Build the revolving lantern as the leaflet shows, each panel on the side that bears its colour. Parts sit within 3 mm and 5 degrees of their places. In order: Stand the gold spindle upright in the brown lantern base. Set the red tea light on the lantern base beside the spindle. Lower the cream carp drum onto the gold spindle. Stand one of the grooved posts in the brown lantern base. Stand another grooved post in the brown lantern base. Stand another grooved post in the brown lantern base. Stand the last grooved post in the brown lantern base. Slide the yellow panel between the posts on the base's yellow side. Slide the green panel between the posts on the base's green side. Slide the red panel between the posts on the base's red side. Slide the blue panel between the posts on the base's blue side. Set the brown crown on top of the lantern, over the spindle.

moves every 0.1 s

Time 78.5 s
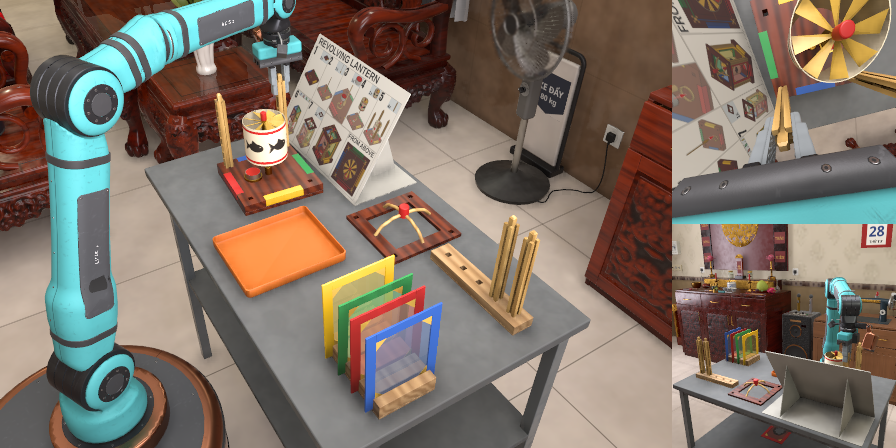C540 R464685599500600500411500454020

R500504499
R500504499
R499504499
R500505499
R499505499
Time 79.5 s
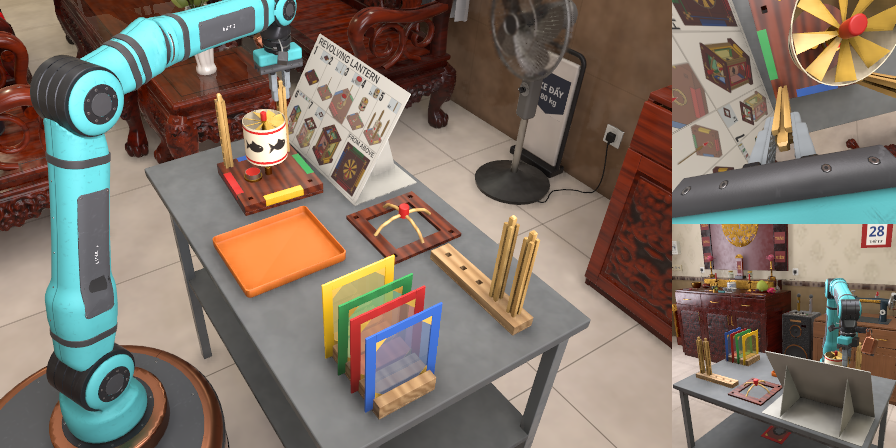C540 R464689599500600500411500454020

R500500499500500500514
hold
hold
hold
R499495499
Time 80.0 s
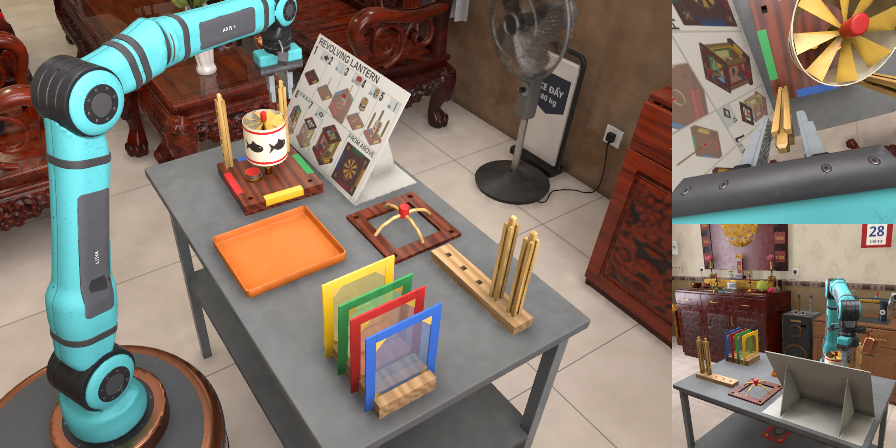C540 R464689599500600500411500454034

R499489499
R499479499
R500467499
R502459497
R505457492
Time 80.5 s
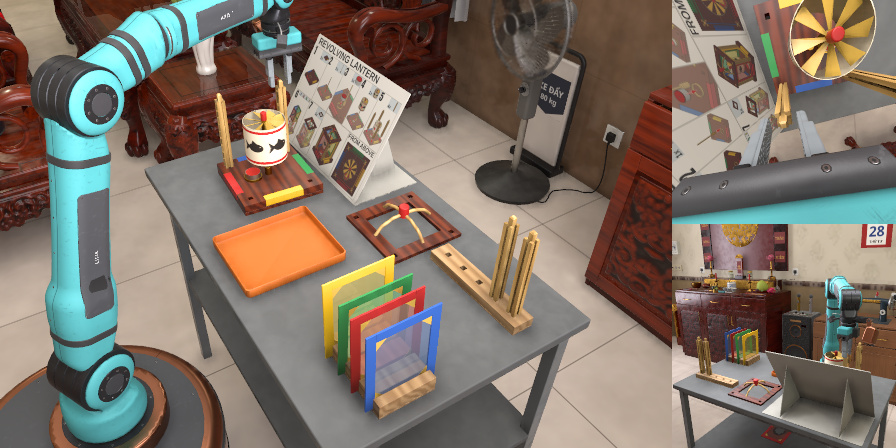C540 R465677598500600500411500454034

R513460483
R523465471
R531471461
R536478455500499500500
R539484453
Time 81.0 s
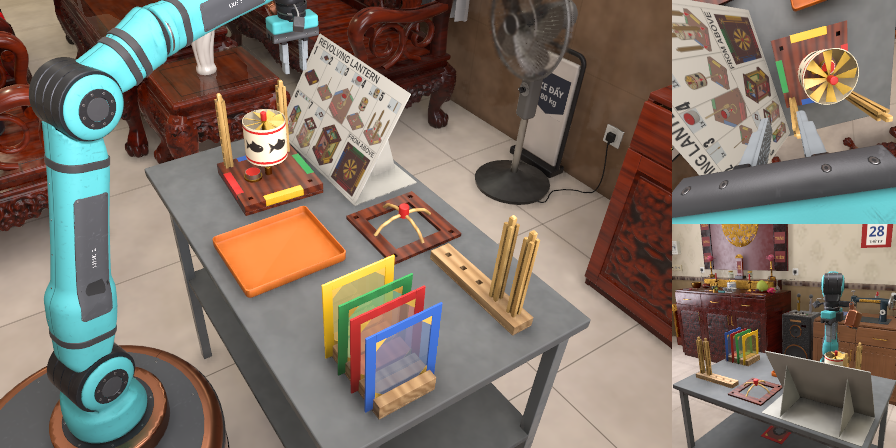C540 R477663584500600500411500454034

R540489452
R540492451
R540494450499499500500
R540495450
R540496450
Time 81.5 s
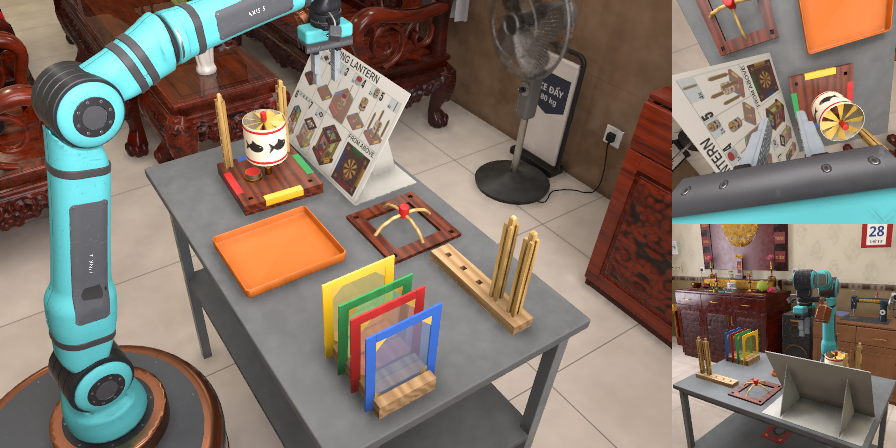C540 R496661562499600500412499453034

R540496450499499499509
R540497450
R540497451
R540497451
R540497451500499499500
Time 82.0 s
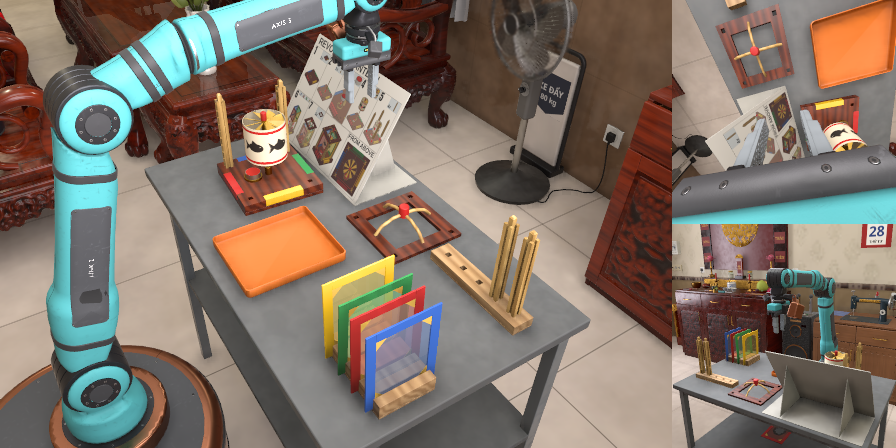C540 R515659539500600500412500452043

R540497451
R540497451
R540497451499499500500
R540496451
R540496451
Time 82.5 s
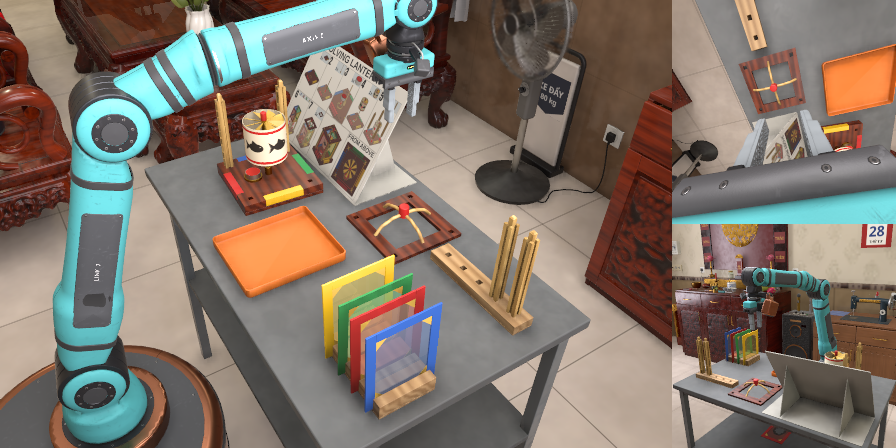C540 R534658517499600500413500450043

R540497452
R540497452500499499500
R539498451
R539498451
R539500451499499500500
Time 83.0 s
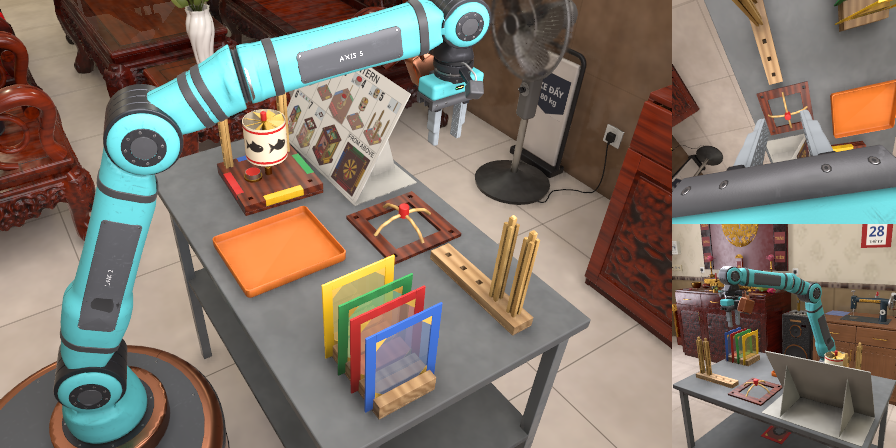C540 R553658494500600501414500449043

R540501452
R540504452
R539507452
R537513453
R535521455
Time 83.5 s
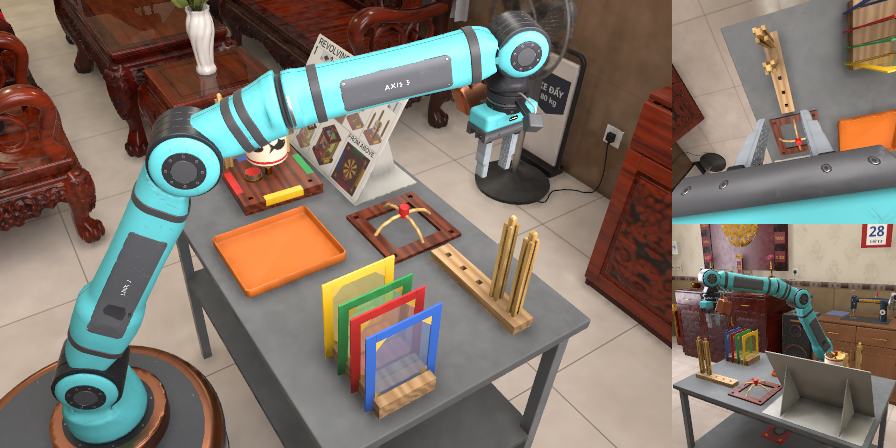C540 R572662473499600500414500449043

R530526463499499499500
R522529473
R512524484
R505519492
R501511496
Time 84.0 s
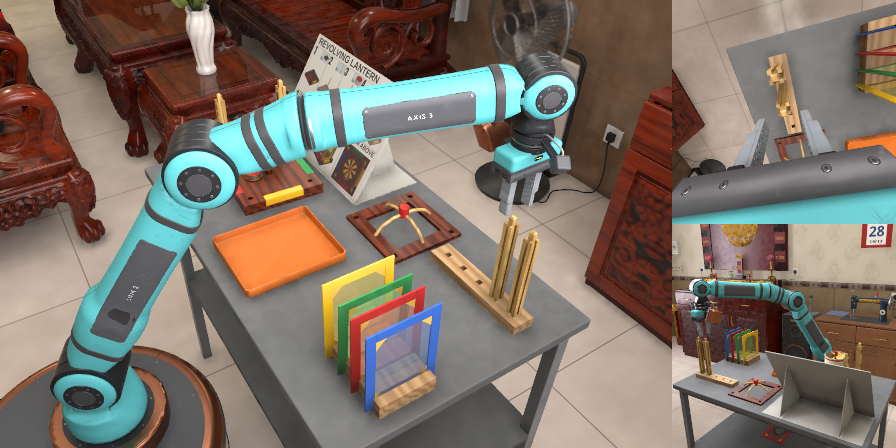C540 R581673463500600500415500448043

hold
hold
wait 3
R498498501
R497498501
hold
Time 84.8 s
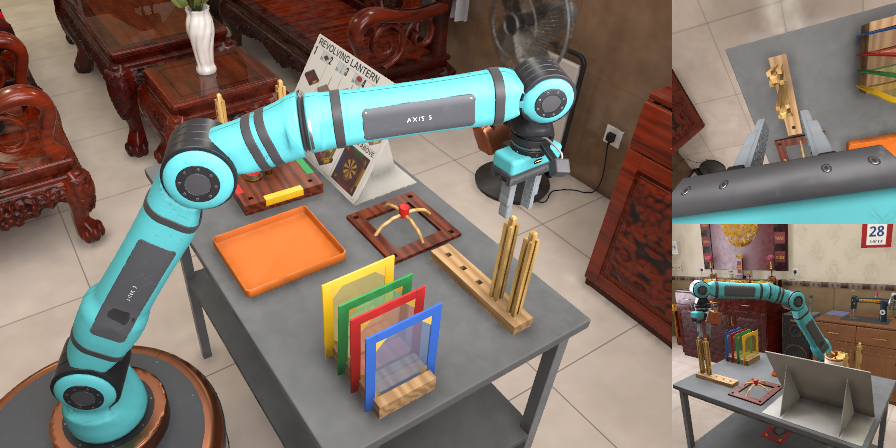C540 R580674463500600500415500448043

hold
hold
R499503500
R499510500
R499521501
R498530501
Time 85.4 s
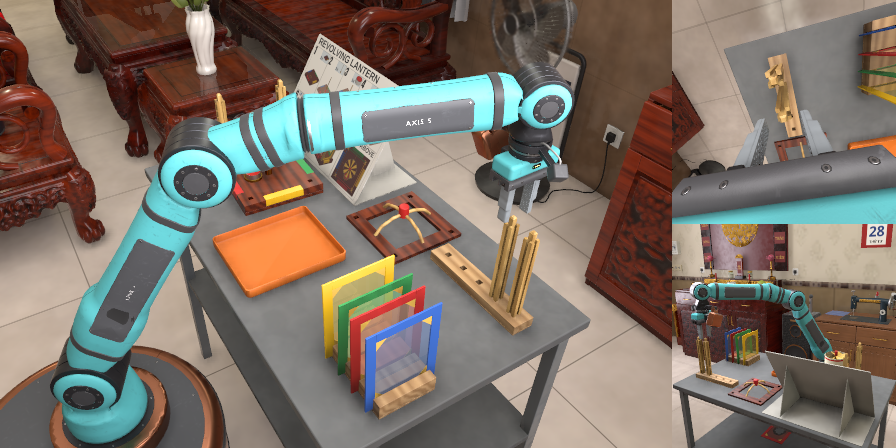C540 R581678463500600500415500448043

R498531500
R498526500
R499518500
R498511500
R499505500
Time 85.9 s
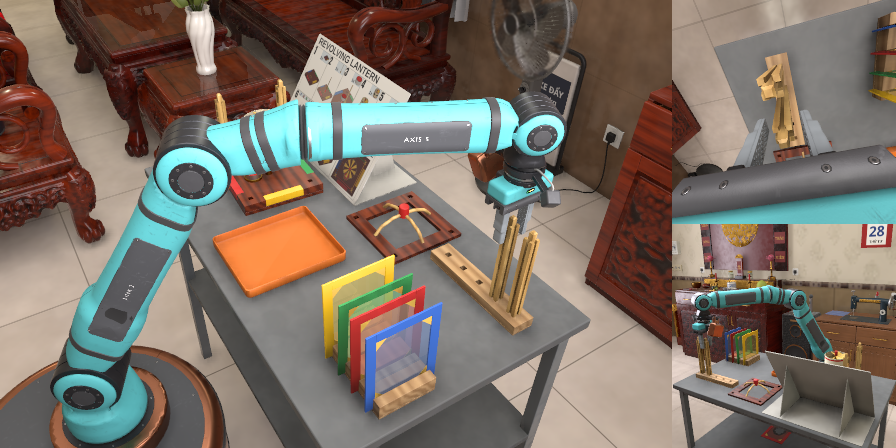C540 R580690463500600499415500448043

hold
hold
R498498500500500500466
hold
hold
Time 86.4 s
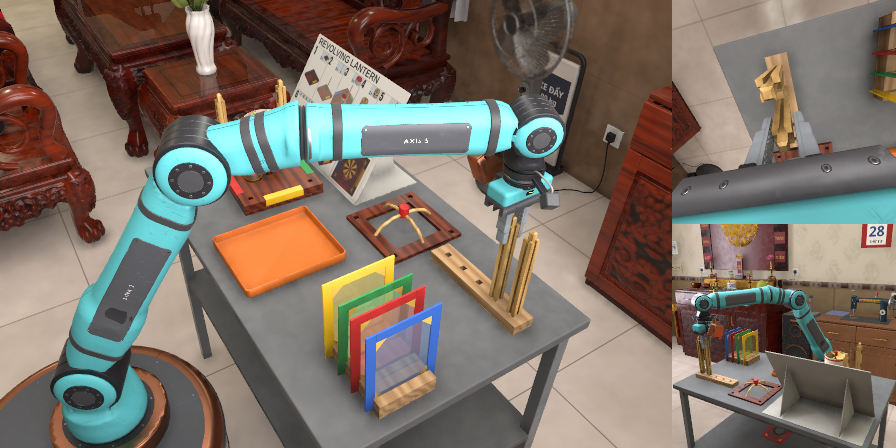C540 R580691463500600500415500448020

hold
R499497500
R499492500
R499485500
R498476500
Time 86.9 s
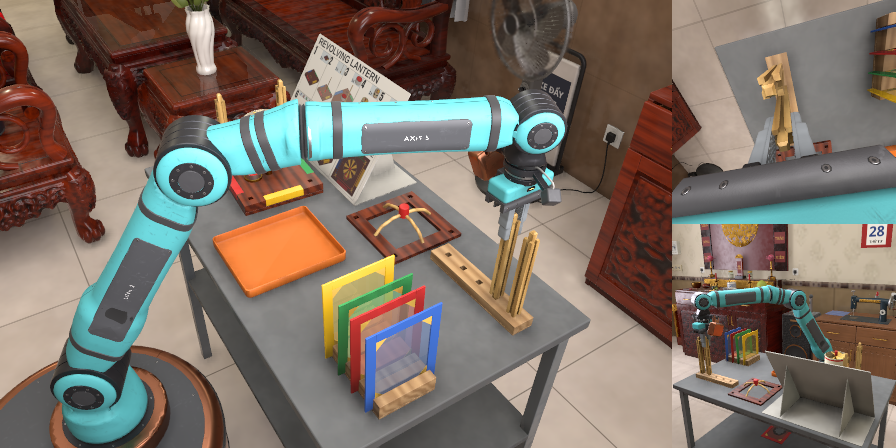C540 R580688463500600500415500448020

R496468501
R489462505500502500500
R481459511500504500500
R468461519500506500500
R457467525500509500500
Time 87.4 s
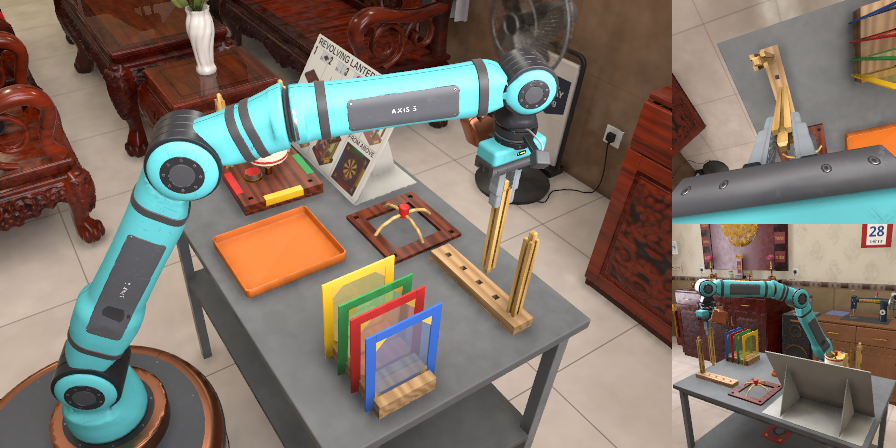C540 R573671468500600499412500453020

R449475529500513500500
R446481531501517500500
R445487533501519500500
R445491533501521500500
R444494533500521500500
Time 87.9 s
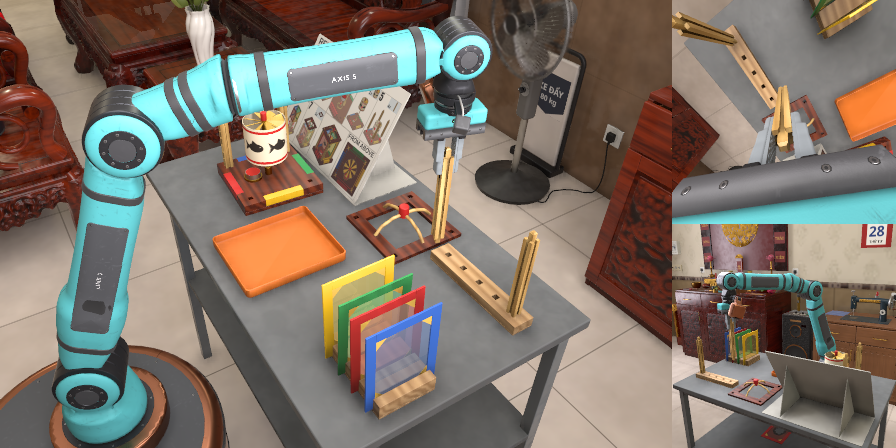C540 R548665482500600500402500480020

R444495533500521500500
R444497533500521500500
R444498533501522500500
R444499533501522500500
R444499533501522500500
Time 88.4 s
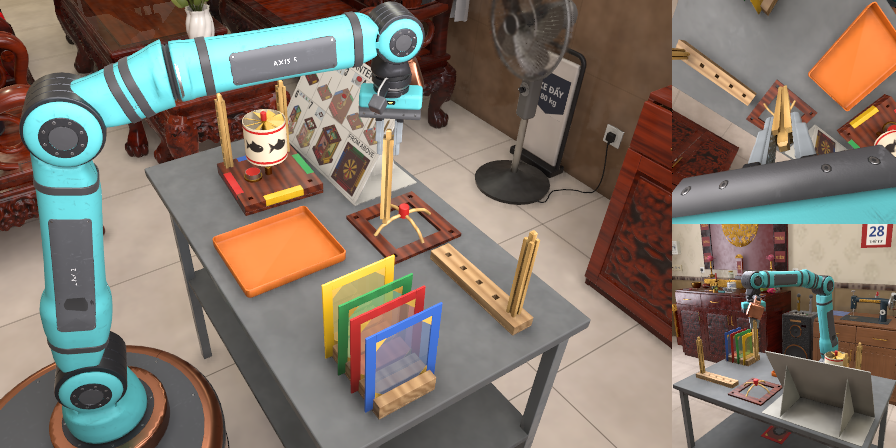C540 R525665496500600500401500511020

R444499534500521500500
R445499534500521500500
R445499534501521500500
R445499533501522500500
R444498533501522500500
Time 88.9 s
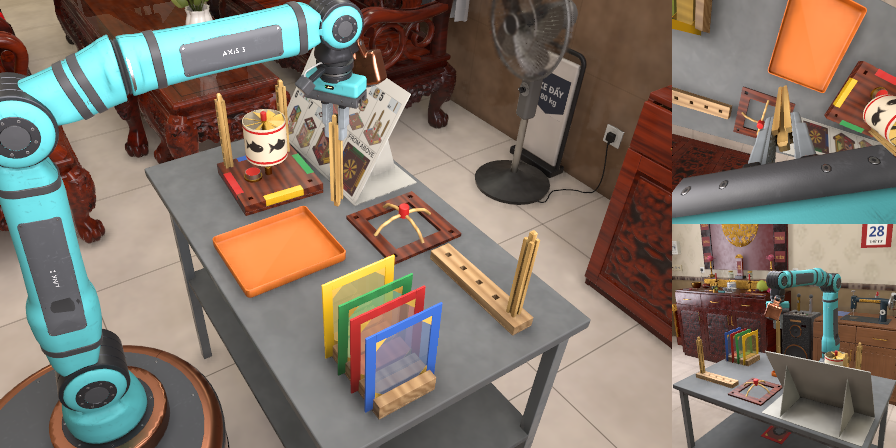C540 R500665511500600500410501544020

R444498534500522500500
R445499534500521500500
R445500535501521501500
R446501535501521501500
R445502535501521500500
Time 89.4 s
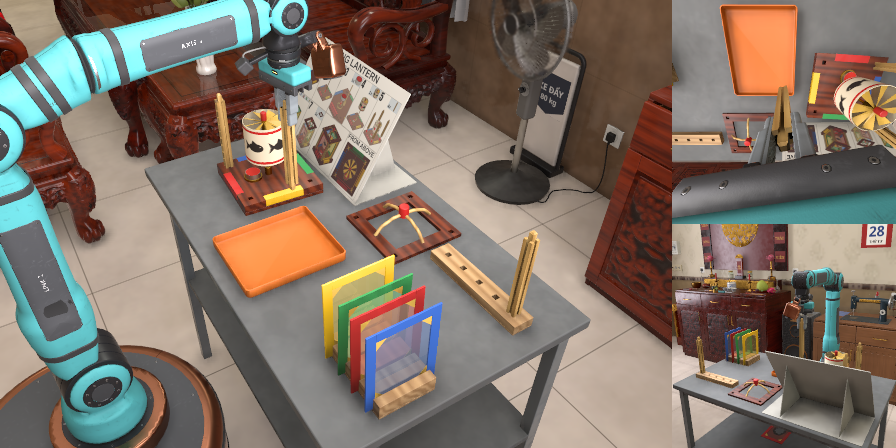C540 R475665527500600500431500572020

R446506534500520500500
R447511533500517500500
R453521531501513501500
R459530527501510501500
R470532519501506501500
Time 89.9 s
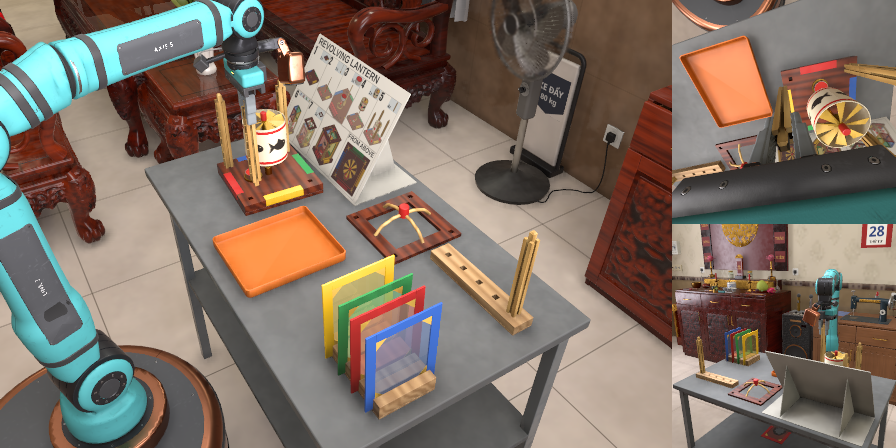C540 R451675543500600499452501588020

R481529512501504500500
R490522506
R495516502
hold
R499503500
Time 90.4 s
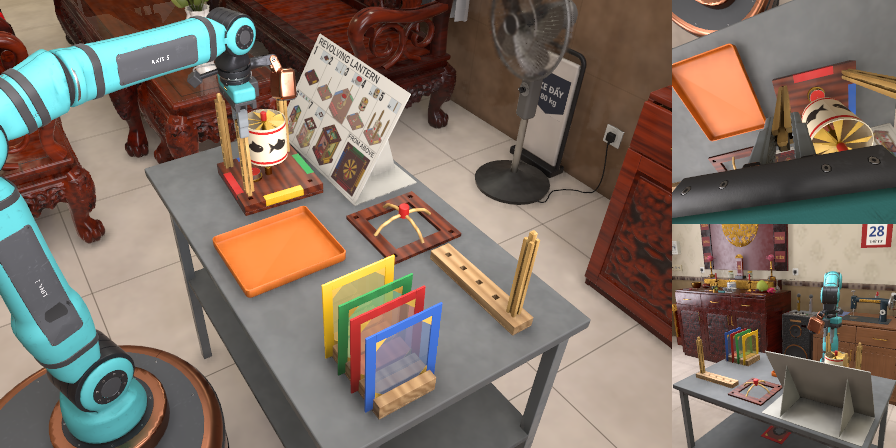C540 R447683545500600500455500589020

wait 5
R500499499
hold
hold
R500499499
hold
hold
hold
R499500498
R500501498
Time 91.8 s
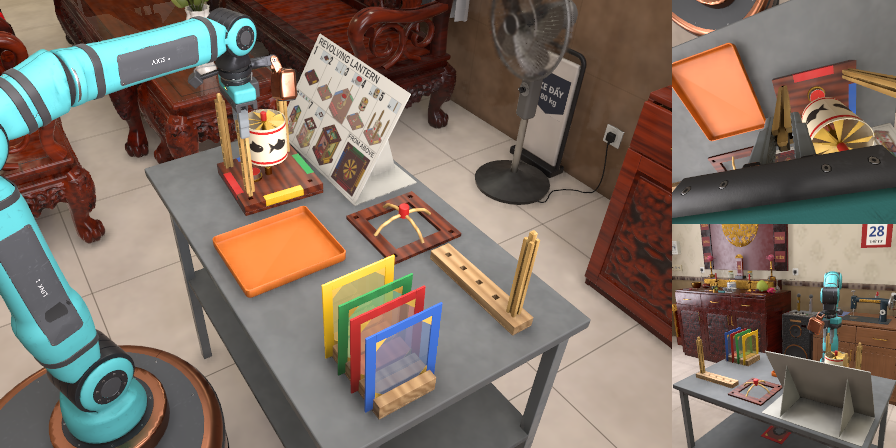C540 R447683545500600500454500589020

R500503499
R500504499
R499505499
R499505499
R499505499
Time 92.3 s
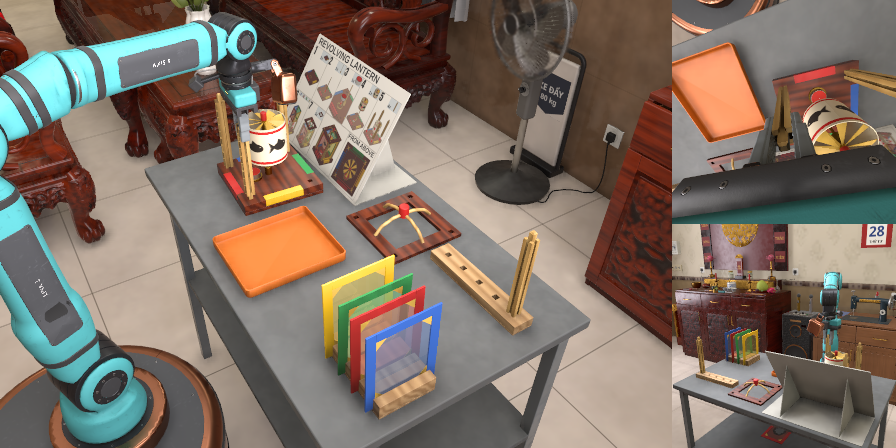C540 R447685545500600500454500589020

R500505499
R499505499
R499505499
R499505499
R500504500
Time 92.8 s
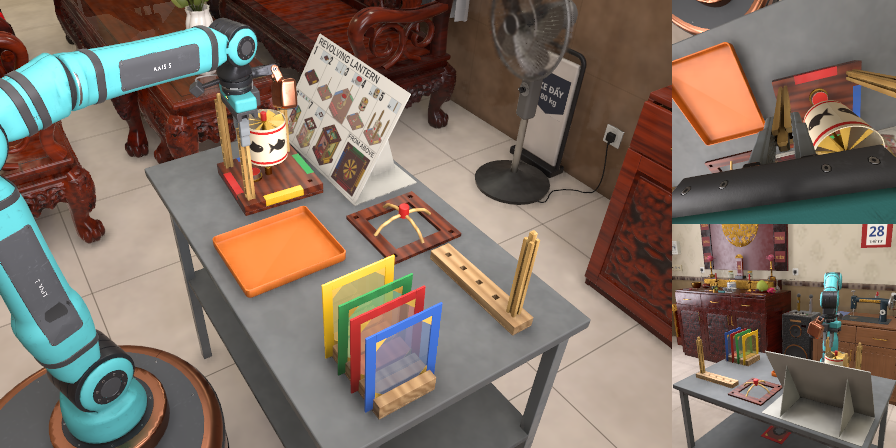C540 R447689545500600500454500589020

R500502500499500500500
hold
R499500499
hold
hold
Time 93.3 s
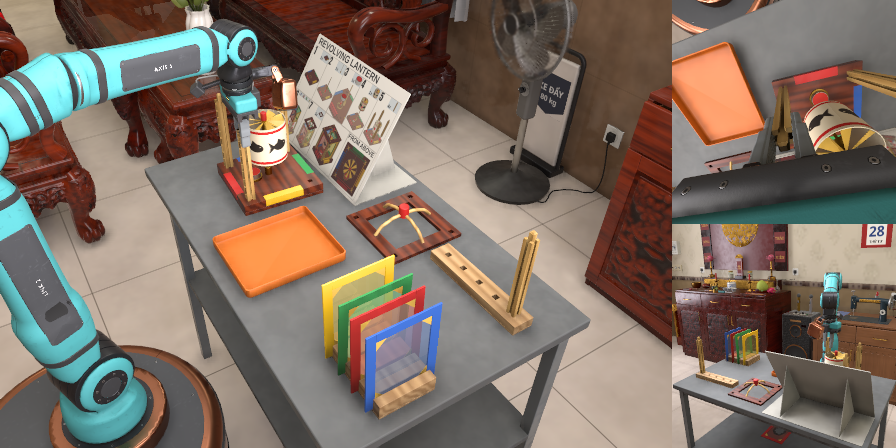C540 R447689545500600500454500589020

R500500499500500500514
hold
hold
hold
R499496499
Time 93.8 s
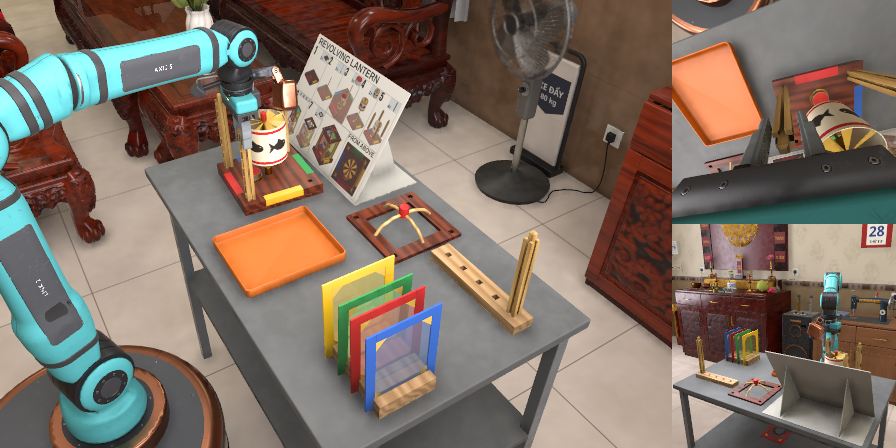C540 R448689545500600500454500589034

R499490499
R499480499
R499471499
R500468499
R500471499
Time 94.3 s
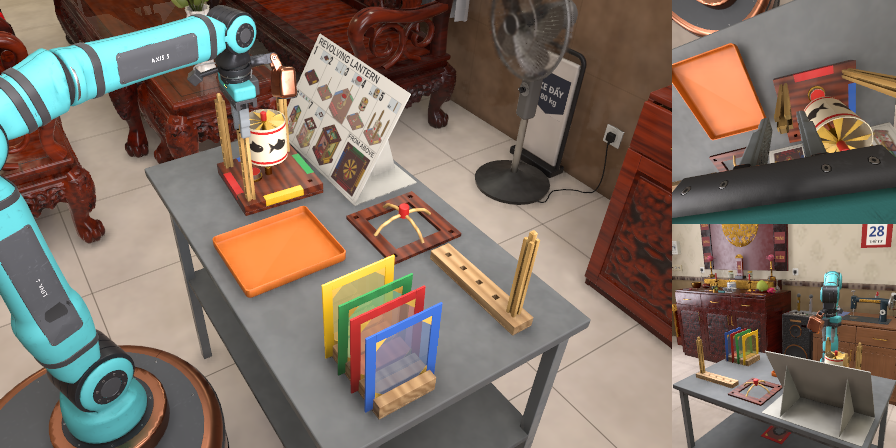C540 R447682545500600500454500589034

R505471496
R511466491
R522462484
R533464477
R542471471500499500500
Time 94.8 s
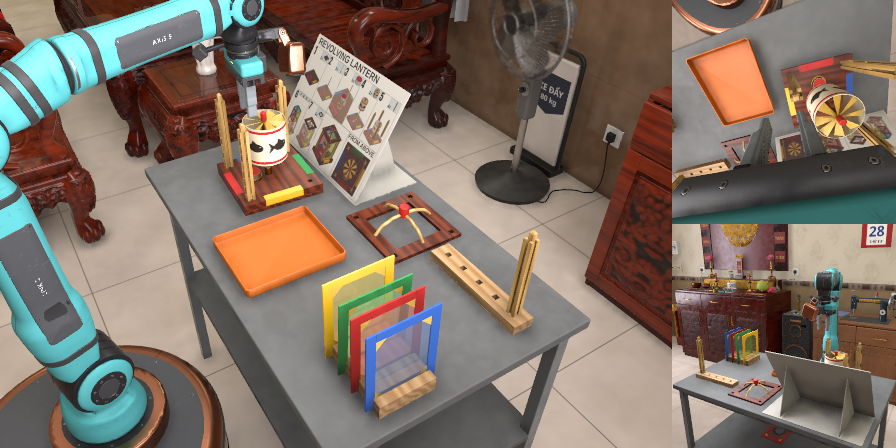C540 R455665540500600500454500589034

R548480467
R551488465
R552493464
R552496464499499500500
R552497463
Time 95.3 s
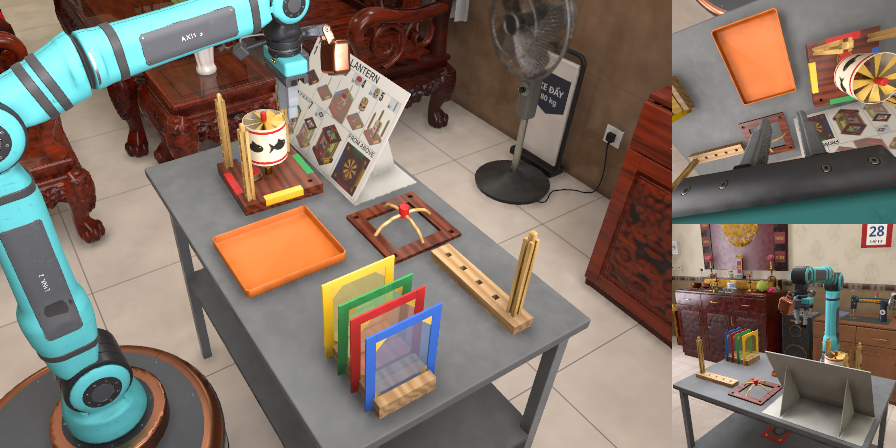C540 R478659525499600500453499588034

R552499464499499499509
R552499463
R552499464500499499500
R552498464
R552498464
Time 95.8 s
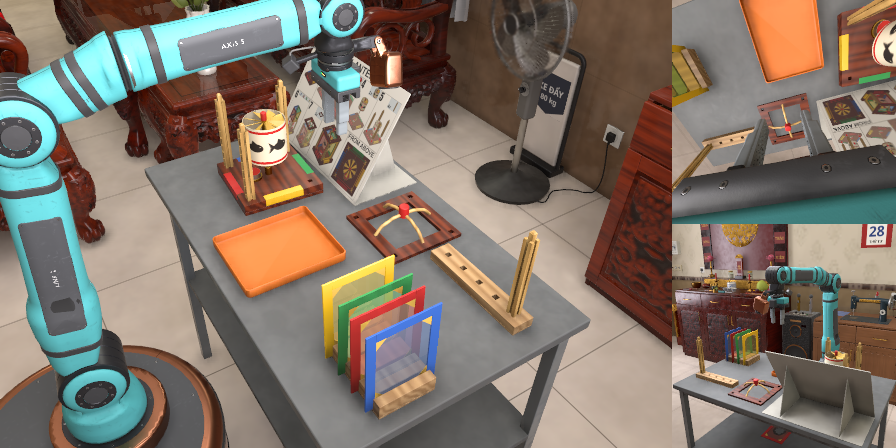C540 R500659511499600501452499588043

R552498463499499499500
R552497463
R552497464
R551496464499499500500
R551496464
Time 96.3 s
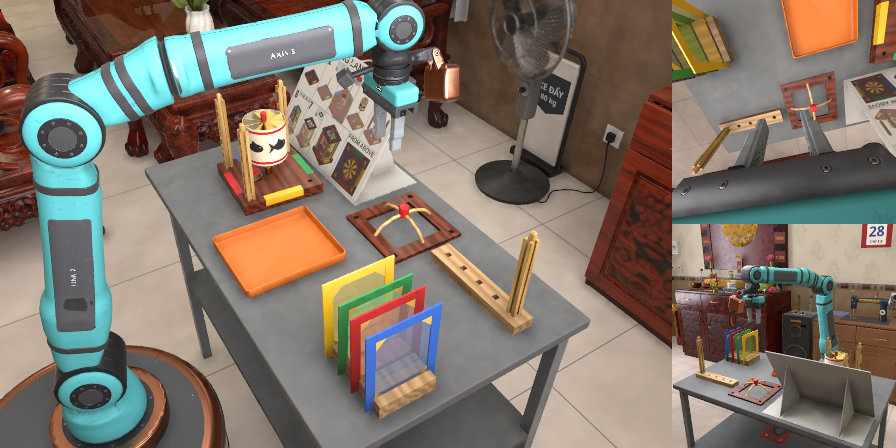C540 R527658493500600500451500587043

R551496464
R551497464500499499500
R550498464
R550499464500499499500
R550500464
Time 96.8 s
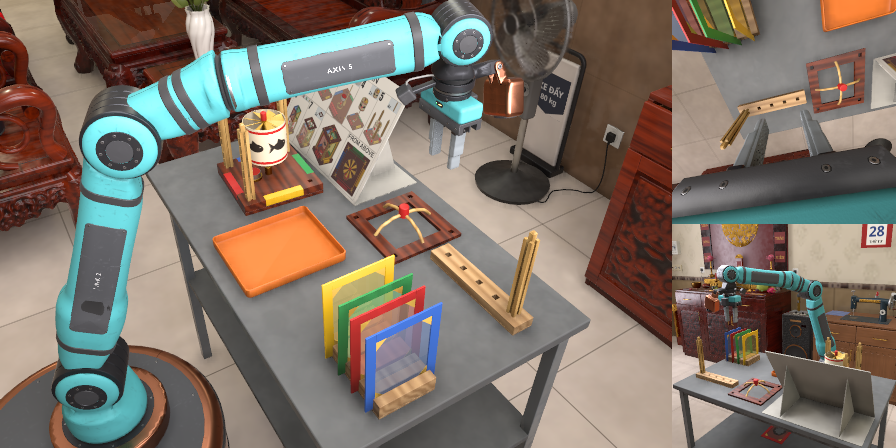C540 R551657476500600501450499587043

R551502464499499500500
R551505464
R550509465
R547514466
R544520468500499499500
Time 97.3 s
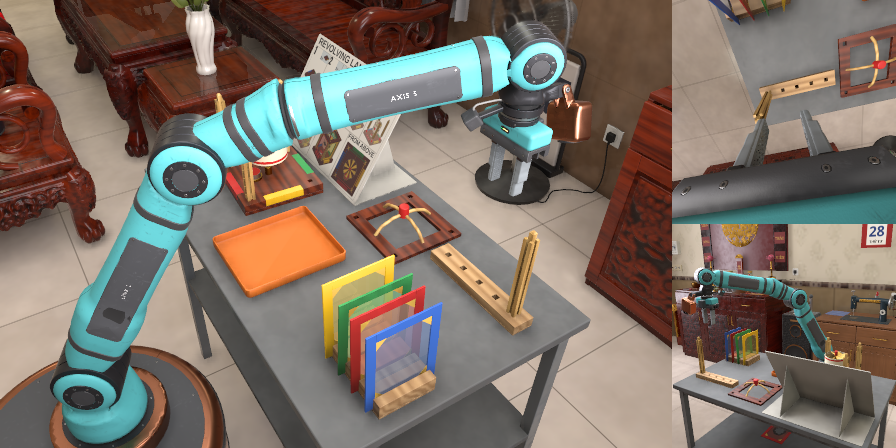C540 R575661460500600500449500586043

R536526474
R525529482
R514526490
R505519495
R501511498
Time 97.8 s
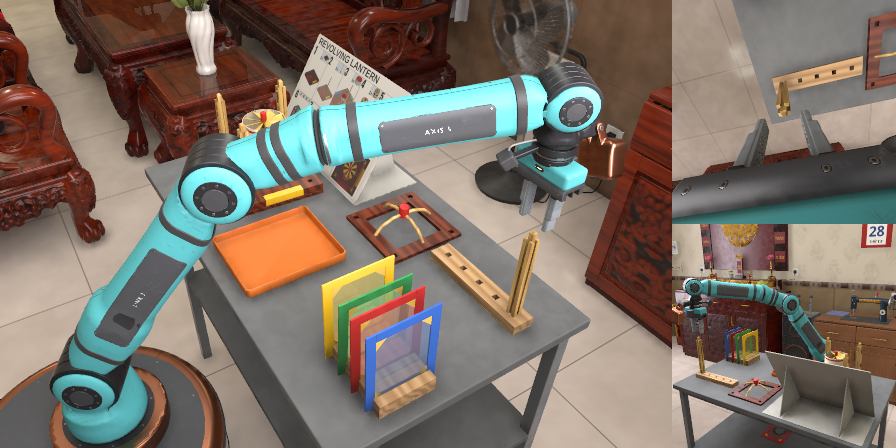C540 R587672452500600500449500586043

R499505499
hold
hold
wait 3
R498498501
R498497501
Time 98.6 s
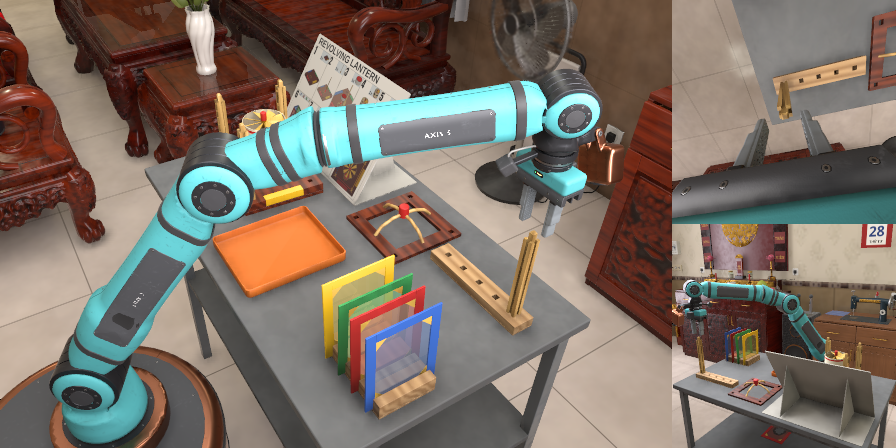C540 R587674452500600500448500586043

hold
hold
hold
R498504500
R499510501
R499522501
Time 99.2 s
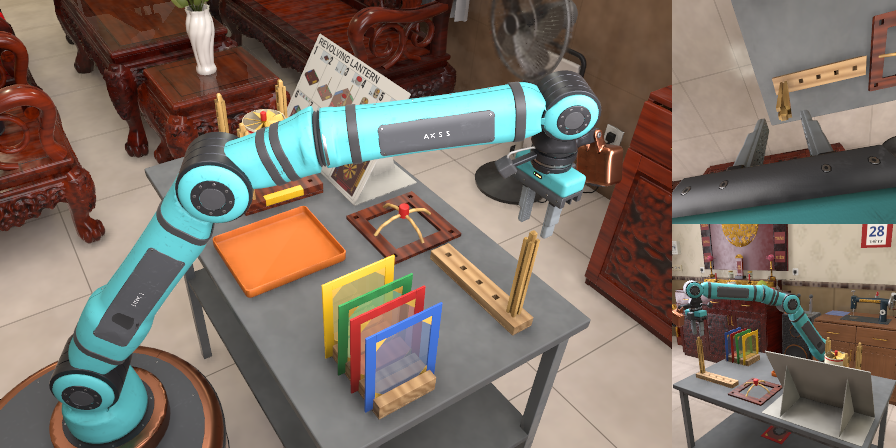C540 R587676452500600500448500586043

R499530501
R499531500
R498526500500500500500
R499518500
R499512500
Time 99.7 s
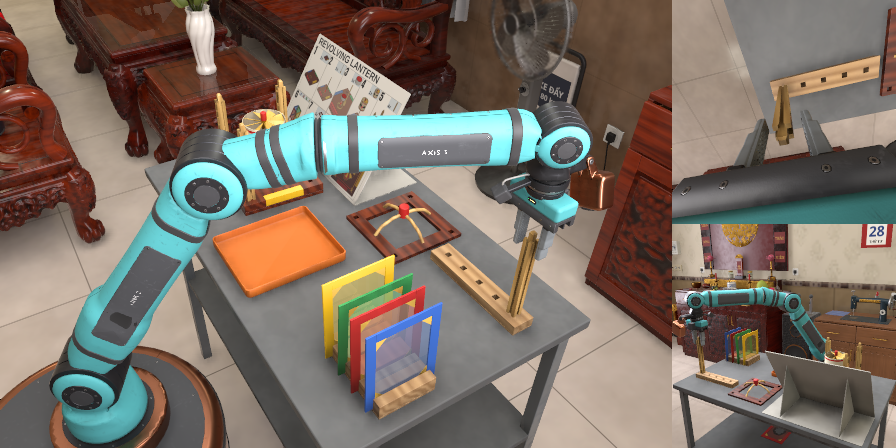C540 R587689453500600500448500586043

hold
R498501500
hold
R498498500500500500466
hold
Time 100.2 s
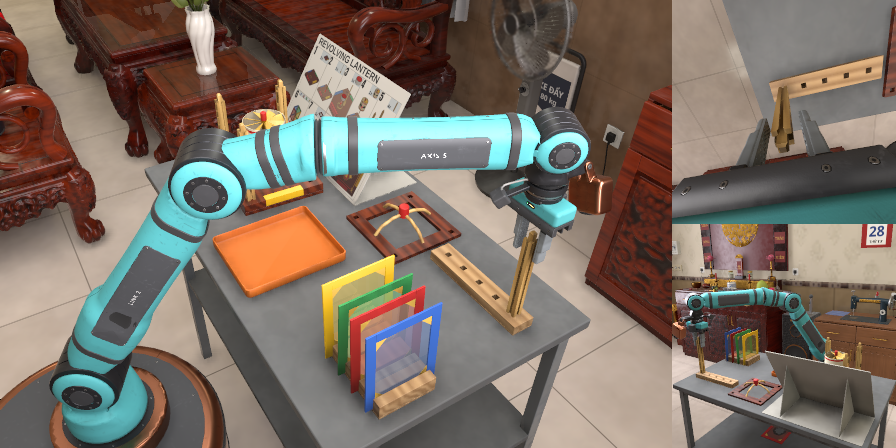C540 R587691453500600500448500586028

hold
hold
R499495500
R499489500
R499480500
R498471500
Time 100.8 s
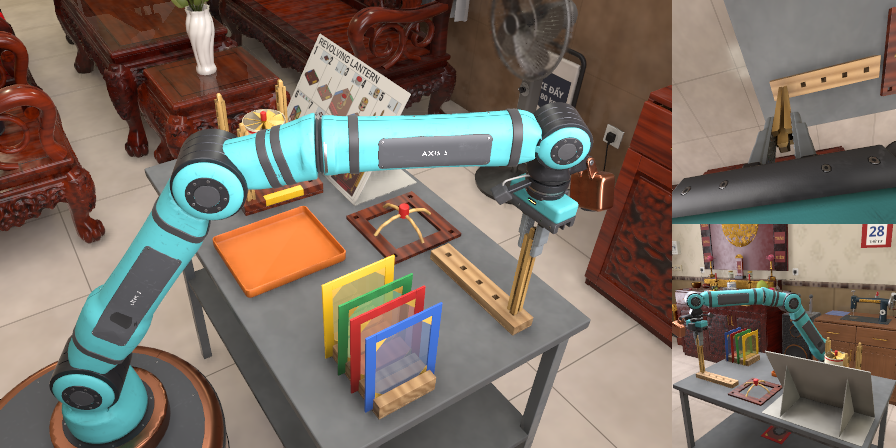C540 R587688453500600500448500586020

R494463503
R487457509
R477456519
R468459529
R461467537
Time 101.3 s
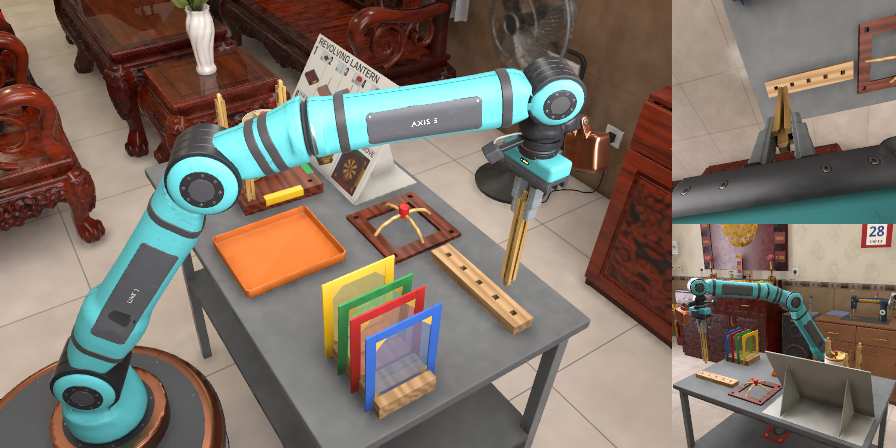C540 R580670459500600500448500586020

R457474543500501500500
R456481545
R456486547
R456490547
R455493548501501500500
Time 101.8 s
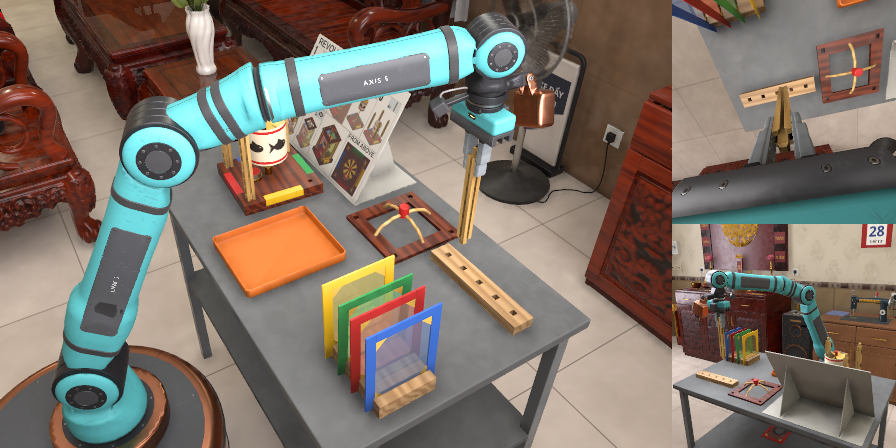C540 R561662479500600499449501586020

R455495548
R455498548500501500500
R455500548500501500500
R455503548
R455505548501501500500
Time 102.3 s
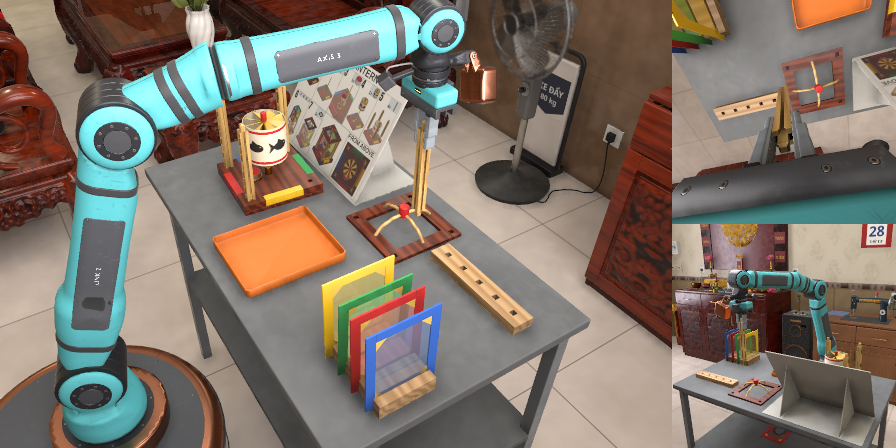C540 R541662501500600499451501587020

R456507548501501500500
R456509548
R456510547500501500500
R456512547
R456512547501502500500
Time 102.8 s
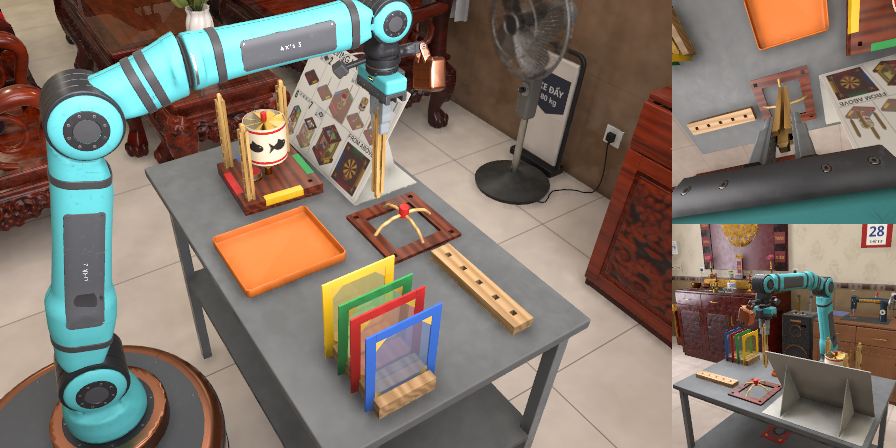C540 R521667523500600499452501588020

R456514547
R456514546
R456515546
R457516546500501501500
R457516546
